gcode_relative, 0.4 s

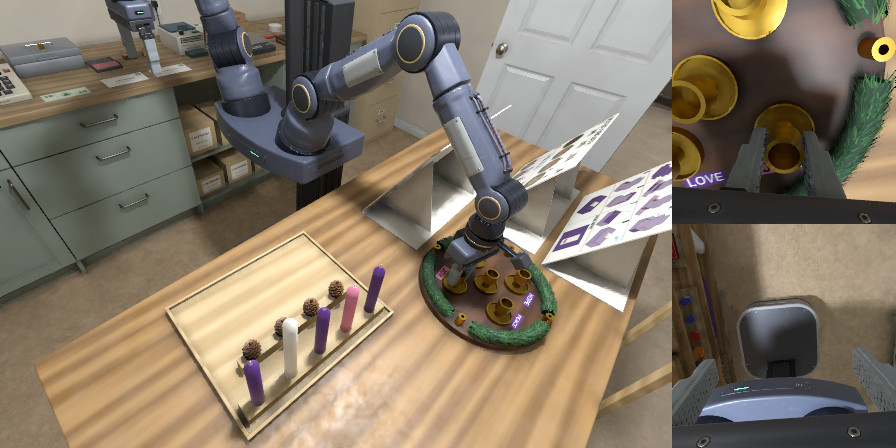R 373 -57 336, 0 0 -100, 0 -100 0, 110. L 108 723 55, 0 0 -100, 96 -28 0, 28. Base. Camera 667 812 643, -55 -46 -69, -70 71 9

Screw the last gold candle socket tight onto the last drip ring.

T2 G91 G1 X0.7 Y0.6 Z0.9 A0.4 B0.1 C-45.6 S22.2
